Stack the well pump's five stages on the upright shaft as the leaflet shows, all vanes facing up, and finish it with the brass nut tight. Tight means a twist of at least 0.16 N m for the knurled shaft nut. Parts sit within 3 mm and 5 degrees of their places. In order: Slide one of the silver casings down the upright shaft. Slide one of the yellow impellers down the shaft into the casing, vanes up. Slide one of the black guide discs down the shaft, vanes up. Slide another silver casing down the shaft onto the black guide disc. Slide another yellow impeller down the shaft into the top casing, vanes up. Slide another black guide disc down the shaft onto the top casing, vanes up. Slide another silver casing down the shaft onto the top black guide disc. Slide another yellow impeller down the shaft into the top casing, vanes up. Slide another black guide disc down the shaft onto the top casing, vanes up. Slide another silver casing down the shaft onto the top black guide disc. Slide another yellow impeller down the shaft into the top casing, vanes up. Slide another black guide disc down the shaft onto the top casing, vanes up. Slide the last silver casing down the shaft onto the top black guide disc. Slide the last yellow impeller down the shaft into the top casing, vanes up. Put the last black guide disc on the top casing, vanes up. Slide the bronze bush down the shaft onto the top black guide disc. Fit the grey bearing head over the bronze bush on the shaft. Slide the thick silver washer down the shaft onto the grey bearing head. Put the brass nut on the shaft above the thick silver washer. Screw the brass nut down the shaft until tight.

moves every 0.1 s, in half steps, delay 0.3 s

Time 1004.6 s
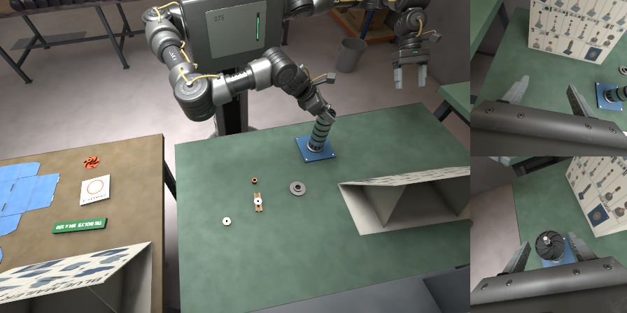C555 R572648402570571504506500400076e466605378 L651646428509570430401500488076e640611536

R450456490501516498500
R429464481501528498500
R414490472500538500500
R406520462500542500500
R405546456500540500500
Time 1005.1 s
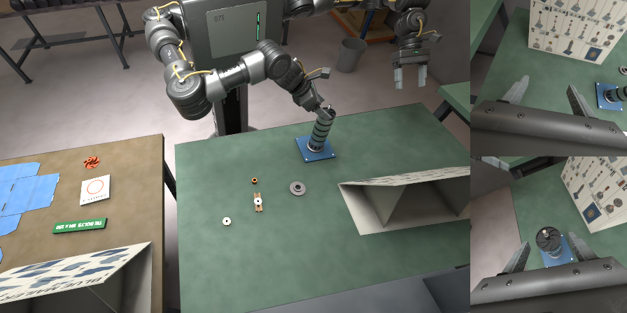C555 R564641400571570497496500400076e460601375 L651646428509570430401500488076e640611536

R402560452501540503500
R404564453501540503500e449504487
R404566453500542500500e451494488
R404566453500540500500e453486492
R403568455499538502500e462490493
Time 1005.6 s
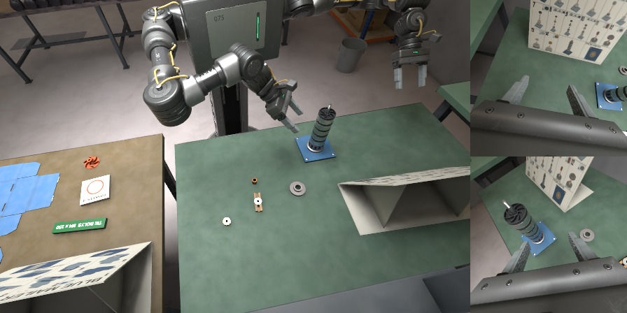C555 R540652390565571473462500408076e446603371 L651646428509570430401500488076e640611536

R404568453499538502500e467500496
R404568453500536500500e463500498
R407570453502536501500e466510497 Le497498501
R411572453501536503500
R430568461499534502500
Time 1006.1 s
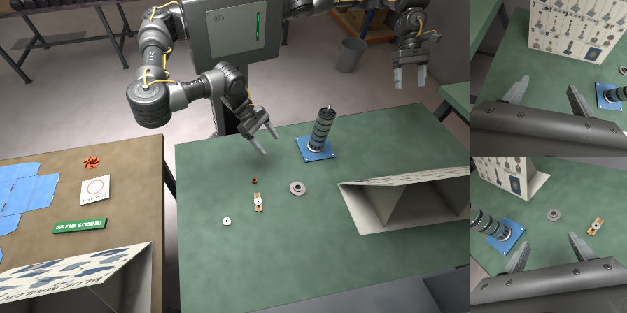C555 R516668378553570453434500425076e435602370 L651646428509570430401500488076e640611536

R460564470500526500500
R484546480500516500500
R495524490
hold
hold
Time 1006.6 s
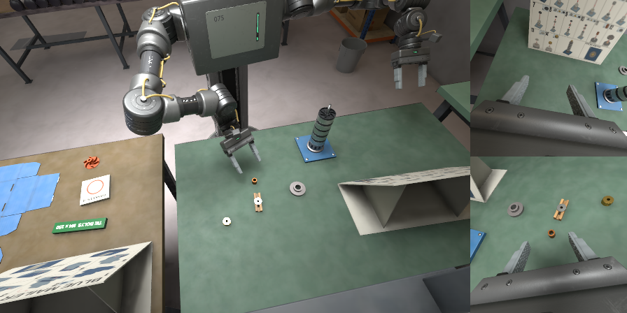C555 R502684370540571442417500443076e430611370 L651646428509570430401500488076e640611536

hold
R509514489500500500462
R518528478
R521538471
R519536470
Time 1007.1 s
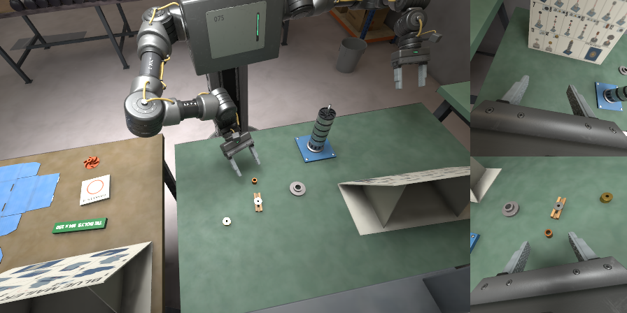C555 R502686369540571442417500444076e429613371 L651646428509570430401500488076e640611536

R516530475
R513522480
R507512488
Re502496501
hold
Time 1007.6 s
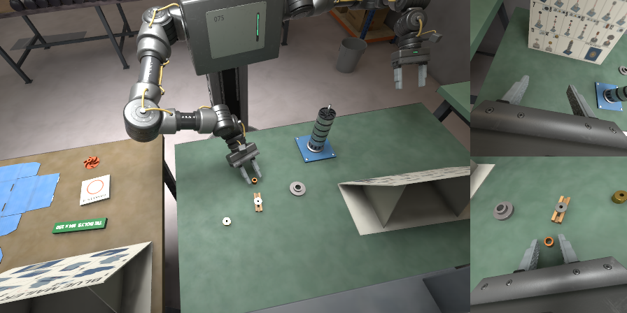C555 R507694362539571441417500444038e426619372 L651646428509570430401500488076e640611536

hold
hold
R500500500500500500462
hold
hold
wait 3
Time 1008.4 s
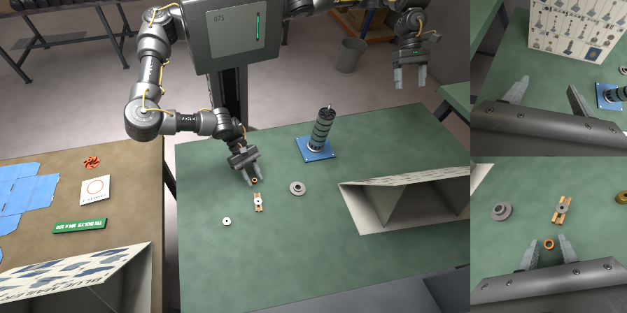C555 R507694361540571441417500444038e426619372 L651646428509570430401500488076e640611536

hold
hold
R500484500500498500500
R503458502500494500500
R514430509500486500500
R529410518500478500500
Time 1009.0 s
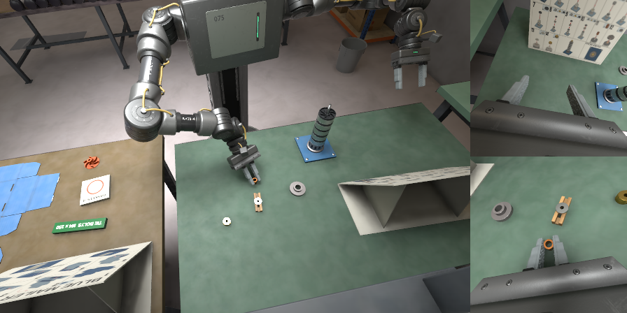C555 R507694361540571442417500444018e426618372 L651646428509570430401500488076e640611536

R546404529500472500500
R561408539500470500500e536424495
R574412544500470500500
R577418546500470500500
R578420549500472500500
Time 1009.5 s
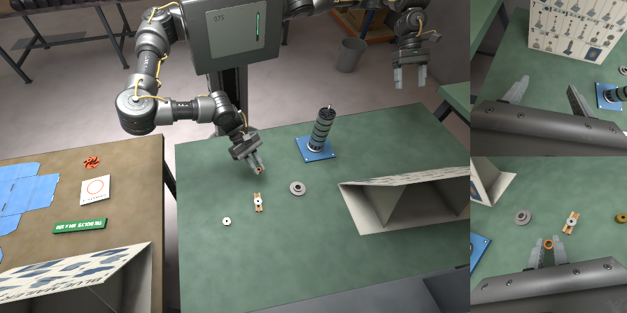C555 R514675366549571449427500431018e429603370 L651646428509570430401500488076e640611536

R578422549500472500500
R578420549500472500500
R576422548500472500500
R578420549500472500500
R578422549500474500500e549446519
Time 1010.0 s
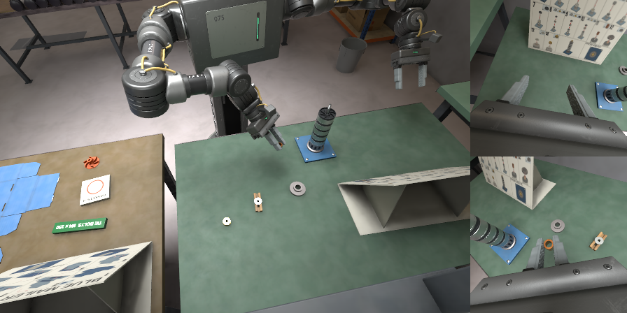C555 R533655378560571462447500415018e442588371 L651646428509570430401500488076e640610536

R579422550500474500500e550448522
R579426550501474498500e551454525
R583436552501474498500
R586454555500474500500
R578482549500478500500
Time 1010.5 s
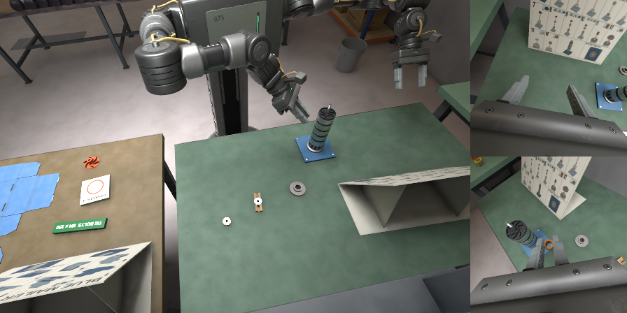C555 R553636390566571477468499405018e455576376 L651646428509570430401500488076e640611536

R556512535501484498500
R529524518
R508518505
hold
R499500502
